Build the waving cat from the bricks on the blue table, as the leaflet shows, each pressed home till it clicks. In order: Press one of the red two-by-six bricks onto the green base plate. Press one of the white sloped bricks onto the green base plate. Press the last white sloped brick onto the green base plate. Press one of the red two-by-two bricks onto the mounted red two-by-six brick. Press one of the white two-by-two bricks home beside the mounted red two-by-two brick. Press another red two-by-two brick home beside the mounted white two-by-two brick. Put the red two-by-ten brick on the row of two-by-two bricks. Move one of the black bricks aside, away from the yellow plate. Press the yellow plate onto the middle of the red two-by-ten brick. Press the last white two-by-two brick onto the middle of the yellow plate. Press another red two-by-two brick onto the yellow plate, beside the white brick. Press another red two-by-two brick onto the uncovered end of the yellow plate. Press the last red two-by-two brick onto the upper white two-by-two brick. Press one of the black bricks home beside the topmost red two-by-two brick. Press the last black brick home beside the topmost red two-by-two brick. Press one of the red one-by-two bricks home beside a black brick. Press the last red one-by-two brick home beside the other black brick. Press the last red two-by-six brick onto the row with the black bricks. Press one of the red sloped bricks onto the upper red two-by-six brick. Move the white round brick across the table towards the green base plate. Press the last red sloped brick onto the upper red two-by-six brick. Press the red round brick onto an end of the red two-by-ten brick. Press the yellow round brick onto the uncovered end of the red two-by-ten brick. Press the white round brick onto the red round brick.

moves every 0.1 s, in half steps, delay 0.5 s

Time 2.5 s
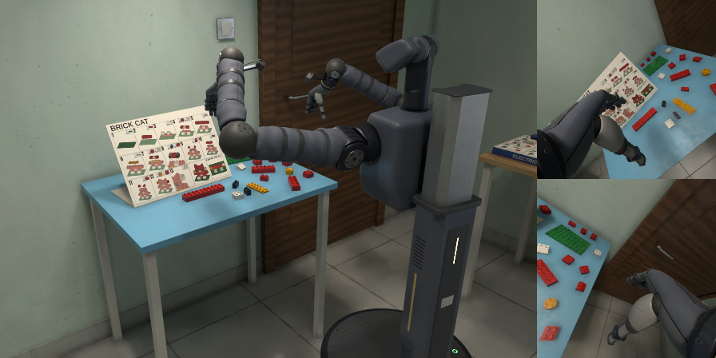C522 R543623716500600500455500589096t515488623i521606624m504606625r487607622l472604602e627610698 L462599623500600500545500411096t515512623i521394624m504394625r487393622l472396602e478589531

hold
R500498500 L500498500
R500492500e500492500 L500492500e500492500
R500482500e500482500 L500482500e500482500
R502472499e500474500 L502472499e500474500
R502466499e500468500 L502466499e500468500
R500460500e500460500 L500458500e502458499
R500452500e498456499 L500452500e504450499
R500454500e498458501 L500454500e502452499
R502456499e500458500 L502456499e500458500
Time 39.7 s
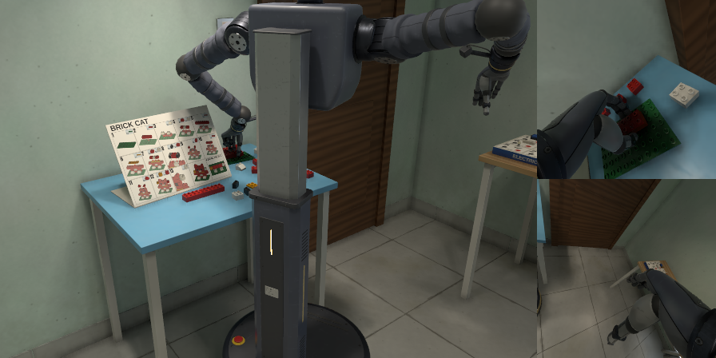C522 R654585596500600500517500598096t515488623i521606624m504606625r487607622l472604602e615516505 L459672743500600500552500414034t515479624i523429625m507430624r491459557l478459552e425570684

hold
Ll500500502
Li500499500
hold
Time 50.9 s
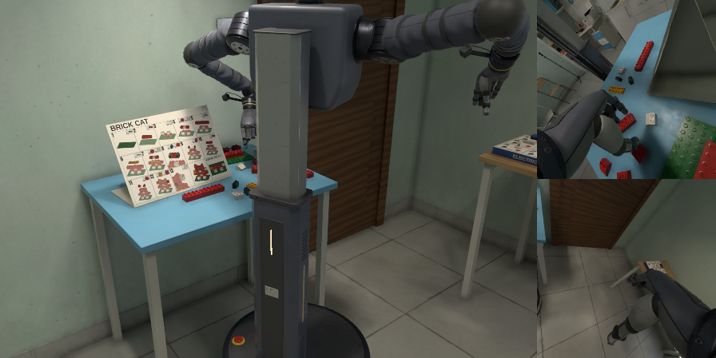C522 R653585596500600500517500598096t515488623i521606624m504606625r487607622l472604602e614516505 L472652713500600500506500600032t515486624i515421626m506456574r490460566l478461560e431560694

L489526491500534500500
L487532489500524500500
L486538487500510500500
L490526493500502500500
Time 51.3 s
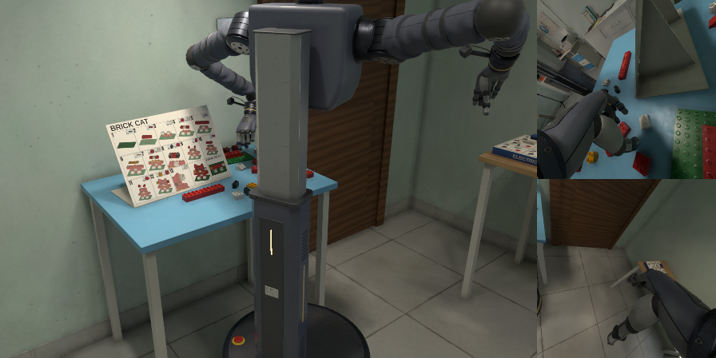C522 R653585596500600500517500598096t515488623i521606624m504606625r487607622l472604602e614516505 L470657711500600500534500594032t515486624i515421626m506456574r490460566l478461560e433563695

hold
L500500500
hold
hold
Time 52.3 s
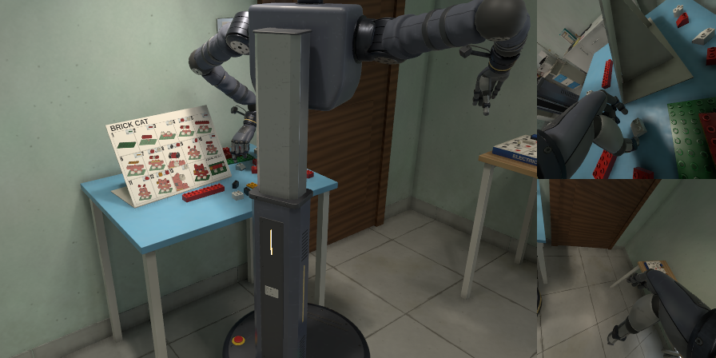C522 R654585596500600500517500598096t515488623i521606624m504606625r487607622l472604602e614516505 L466666708500600500553500585032t515486624i515421626m506456574r490460566l478461560e435567694

L500512500t500496500i500506500
L500506500t500496500i500506500
Lt500496500i500506500
Lt500499500i500501500
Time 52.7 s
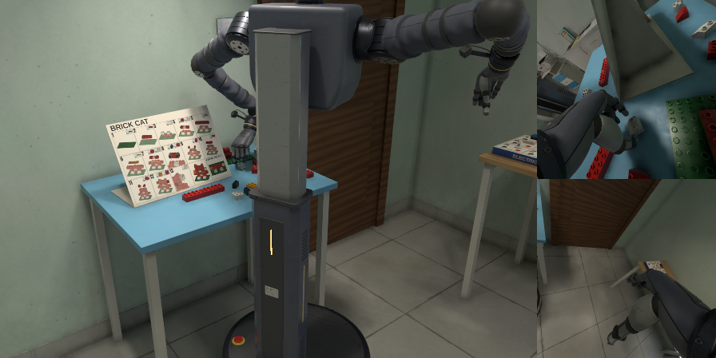C522 R653585596500600500517500598096t515488623i521606624m504606625r487607622l472604602e614516505 L466671708500600500553500585025t515481624i515426626m506456574r490460566l478461560e437569695

L500496500t500496499i500505498
L500474500500498500500t500492498i501509497m500500497r500500498l500500498
L500450500500492500500t501488497i502512496r500500497l501500497e478466502
L502450501500480500500i502511497m500500497
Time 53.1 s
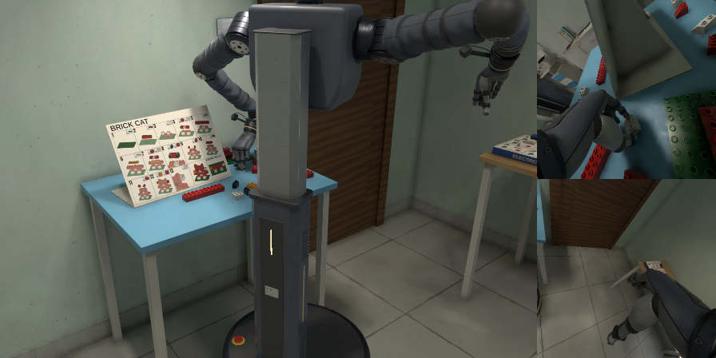C522 R653585596500600500517500598096t515488623i521606624m504606625r487607622l472604602e614516505 L466673708500600500553500585018t515477624i515432626m506456574r490460566l478461560e438571695

L507460502500468500500m500500497r500500497l501499497
L507468504500464500500m500500497r500500497
L508468506500462500500m500500497l501500498
L510470505500462500500m500500497r500500497l500500498
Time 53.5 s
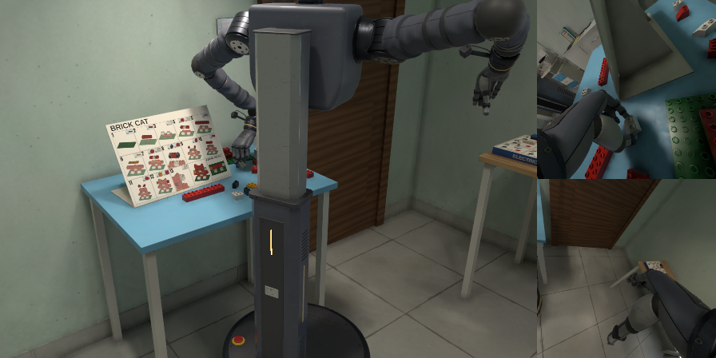C522 R654585596500600500517500598096t515488623i521606624m504606625r487607622l472604602e614516505 L467670708500600500552500585016t515476624i515434625m506456573r490460565l478461559e437570694

L509470508500462500500
L509468508499462498500m500500497r500499497l500500498
L509468508499462498500
L510470507500462500500m500500497r500499498l500499498
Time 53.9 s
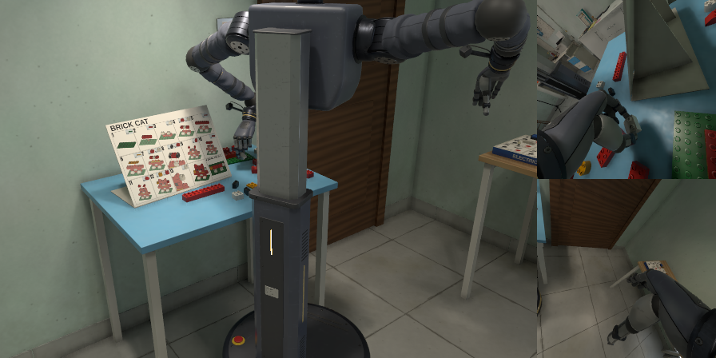C522 R653585596500600500517500598096t515488623i521606624m504606625r487607622l472604602e614516505 L468661709500600500531500595016t515476624i516434625m506456569r490460561l479460555e433564694

L510470507500462500500
L510470507500462500500
L509470510500464500500m500499499r500499499l500499499
L509470510499464498500
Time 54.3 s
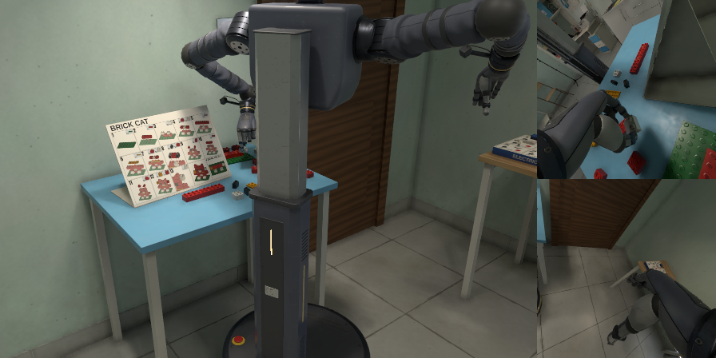C522 R653585596500600500517500598096t515488623i521606624m504606625r487607622l472604602e614516505 L470654710500600500502500600016t515476624i516434625m506456566r490460558l479460553e429561692

L509470510499462498500
L509470508500462500500r499498499
L507470509500462500500
L507468510500462500500
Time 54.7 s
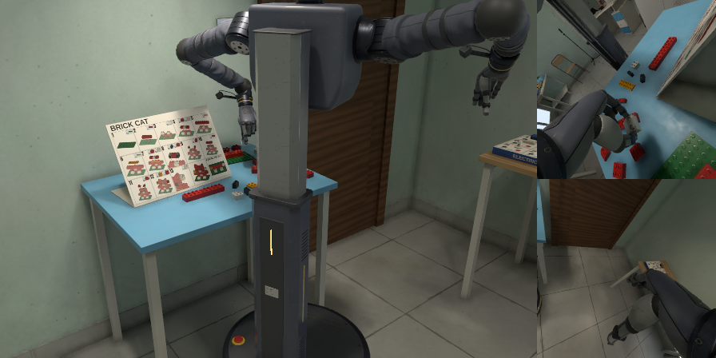C522 R653585596500600500517500598096t515488623i521606624m504606625r487607622l472604602e614516505 L472647712500600500474500597016t515476624i516434625m506456563r490459557l478459552e425557690

L507468510500462500500
L507470510499462498500
L507470510499462498500
L508470512500464500500
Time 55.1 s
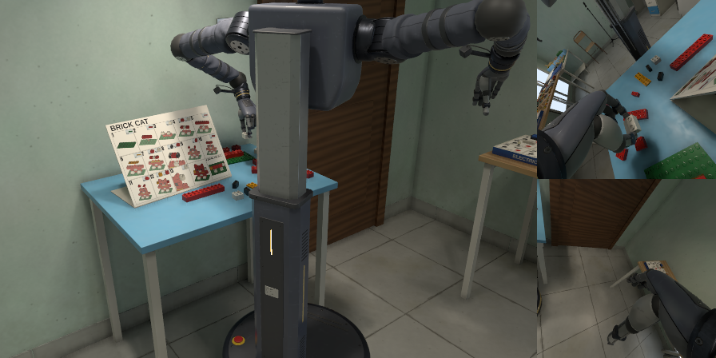C522 R653585596500600500517500598096t515488623i521606624m504606625r487607622l472604602e614516505 L474641714500600500448500585016t515476624i516434625m506455563r490458556l478458551e421553688

L508470512500464500500
L508470512502462499500
L507470510500462500500
L507470510499462498500
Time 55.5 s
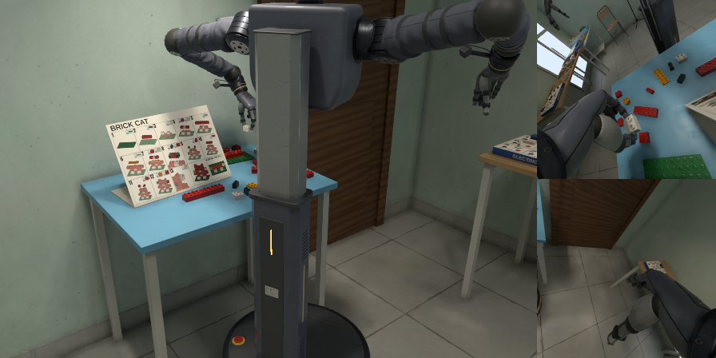C522 R653585596500600500517500598096t515488623i521606624m504606625r487607622l472604602e614516505 L476634717500600500425500567016t515476624i516434625m506455563r490457556l478458551e417548684

L506470513499462498500
L506470513500462500500
L506470513500464500500
L505472511502468499500
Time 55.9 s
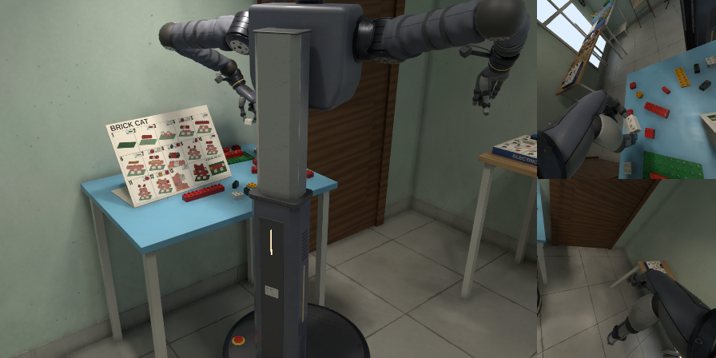C522 R653585596500600500517500598096t515488623i521606624m504606625r487607622l472604602e614516505 L477627719500600500410500543016t515476624i516434625m506455563r490457556l478458551e413543681

L505476511502472499500
L505480509500476500500
L502486506500482500500
L501492502500490500500
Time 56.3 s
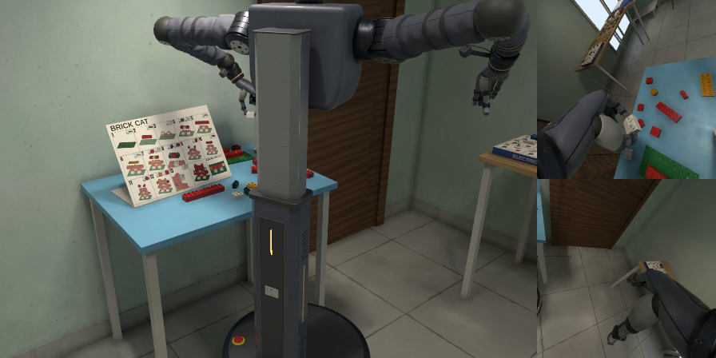C522 R653585596500600500517500598096t515488623i521606624m504606625r487607622l472604602e614516505 L479621722500600500401500516016t515476624i516434625m506455563r490457556l478458551e410538677

hold
hold
hold
Lt502488498i501510498 B500500504
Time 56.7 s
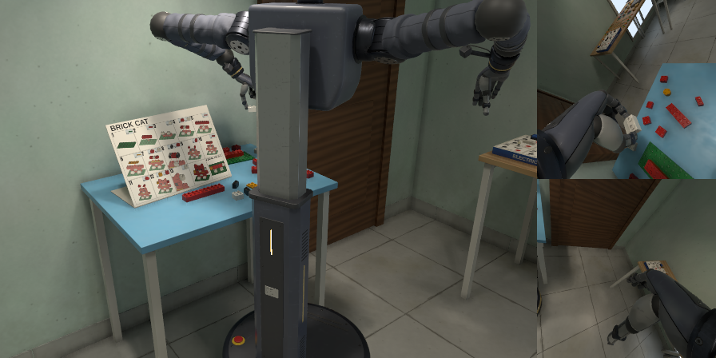C522 R653585596500600500517500598096t515488623i521606624m504606625r487607622l472604602e614516505 L480616724500600500400500495016t515476624i516434625m506455563r490457556l478458551e408534674

B500500519
R501500502 B500500538
L496500501 B500500552
B500500555
B500500549
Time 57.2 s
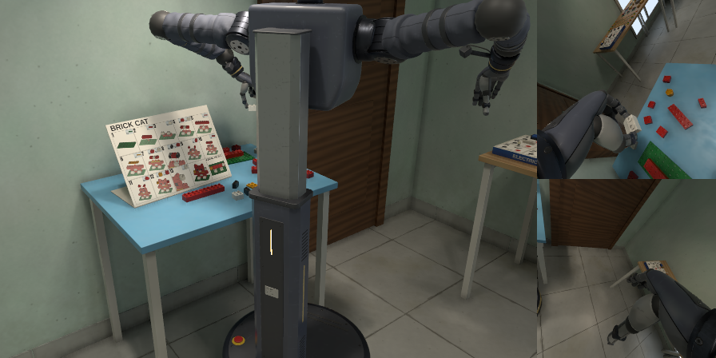C522 R653585596500600500517500598096t515488623i521606624m504606625r487607622l472604602e614516505 L480615724500600500400500493016t515476624i516434625m506455563r490457556l478458551e408533673

B500500534
B500500515
R503500497 L506500500t500490498i501512497
L504500501
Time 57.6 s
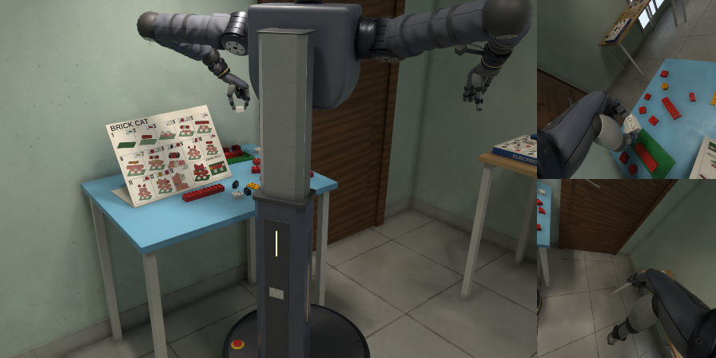C522 R652585612500600500506500600096t515488623i521606624m504606625r487607622l472604602e622516515 L464615719500600500402500481016t516475624i515433626m506455563r490457556l478458551e400533662

R500500500
R498500501
hold
hold
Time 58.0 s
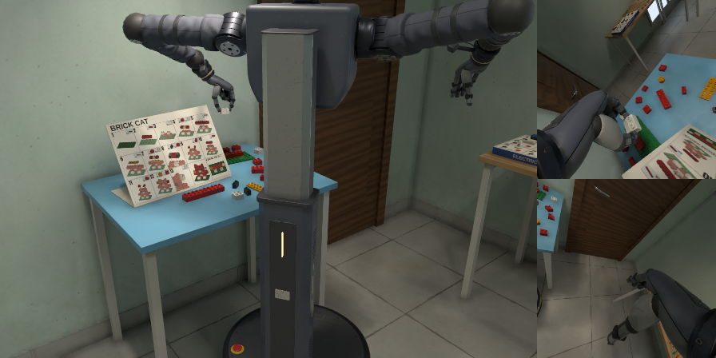C522 R649585623500600499497501600096t515488623i521606624m504606625r487607622l472604602e630516527 L452615713500600500404500472016t516475624i515433626m506455563r490457556l478458551e393533648

hold
L501502502500492500500
L501506504500484500500
L501512504500476500500
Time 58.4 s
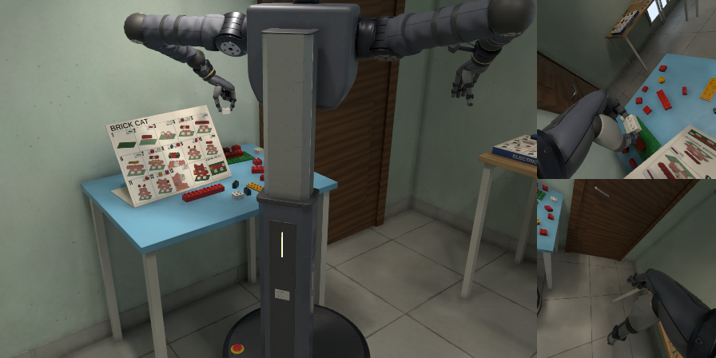C522 R649585623500600500497500600096t515488623i521606624m504606625r487607622l472604602e629516526 L453615714500600500404500473016t516475624i515434625m506455563r490457556l478458551e393533649

L502514506500468500500
L500516508500464500500
L500516508500464500500
L500518506500462500500
L502516508500462500500
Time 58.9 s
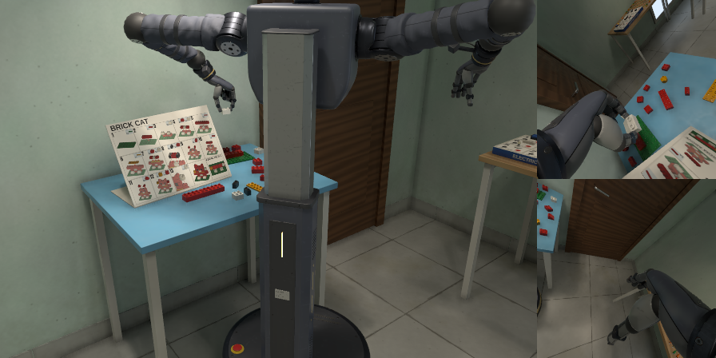C522 R649585623500600500497500600096t515488623i521606624m504606625r487607622l472604602e629516526 L453616714500600500406500467016t516475624i515434625m506455563r490457556l478458551e393533648

L502516508500462500500
L502516506500462500500
L500516508500462500500
L500518508500462500500
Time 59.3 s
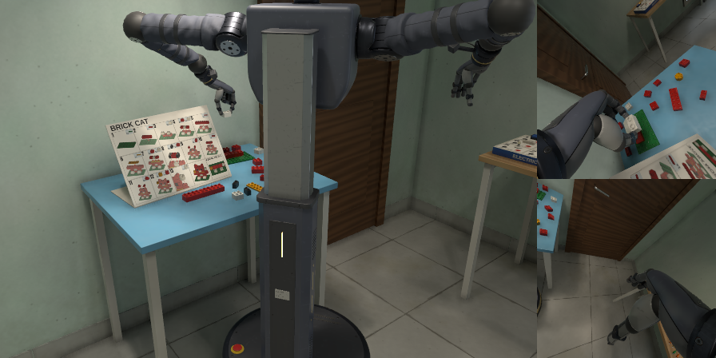C522 R649585623500600500497500600096t515488623i521606624m504606625r487607622l472604602e629516526 L453620716500600500419500442016t516475624i515434625m506455563r490457556l478458551e393532648

L498518509500460500500
L498516509502460499500t499489497i502512497
L500516508502462499500
L500516508500462500500
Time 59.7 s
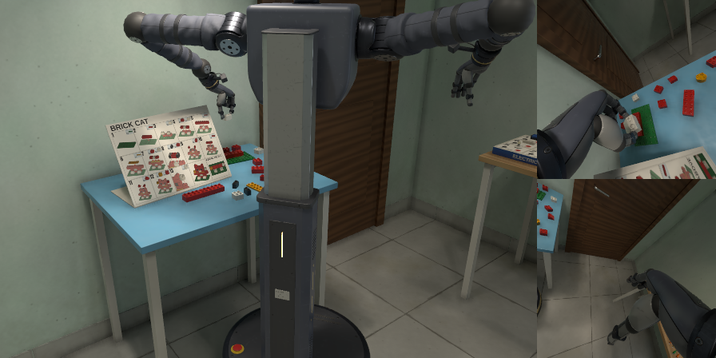C522 R649585623500600500497500600096t515488623i521606624m504606625r487607622l472604602e629516526 L454623717500600500436500423016t516475624i515434625m506455563r490457556l478458551e393533649

L500516508500460500500
L500516506500460500500
L500518506500462500500
L500518506501462502500
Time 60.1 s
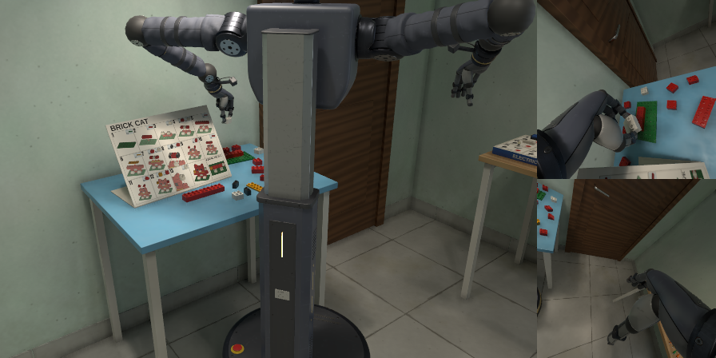C522 R649585623500600500497500600096t515488623i521606624m504606625r487607622l472604602e629516526 L454627719500600500460500408016t515475624i515434625m506455563r490457556l478458551e394536651

L500518506501462502500
L500518506500462500500
L500518506500462500500
L502518506500462500500
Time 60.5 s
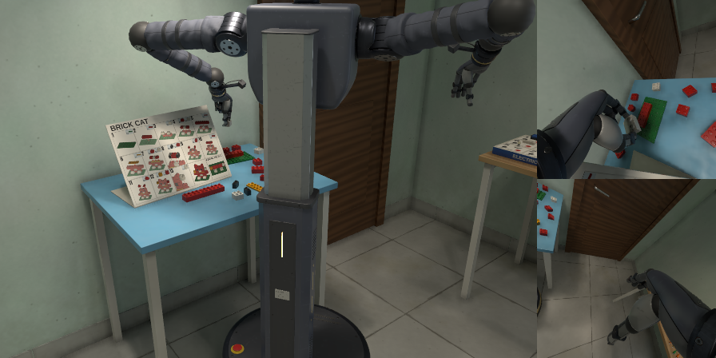C522 R649585623500600500497500600096t515488623i521606624m504606625r487607622l472604602e629516526 L454631720500600500488500401016t514475624i515434625m506455563r490457556l478458551e395541654

L500518506500462500500
L500518506500464500500t502489498
L500518506500464500500e522528525
L500518506498462501500
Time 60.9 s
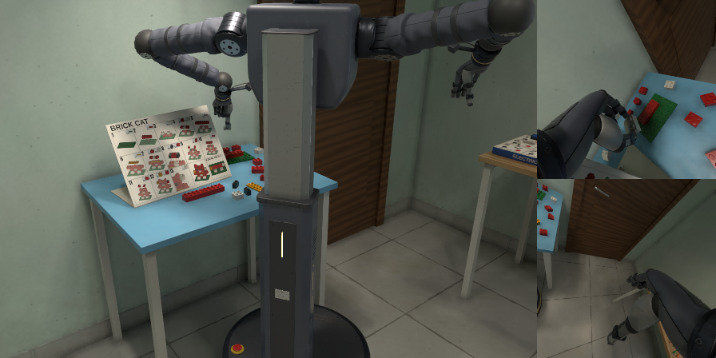C522 R649585623500600500497500600096t515488623i521606624m504606625r487607622l472604602e629516526 L453635722500600500517500401016t514475624i515434625m506455563r490457556l478458551e398547658

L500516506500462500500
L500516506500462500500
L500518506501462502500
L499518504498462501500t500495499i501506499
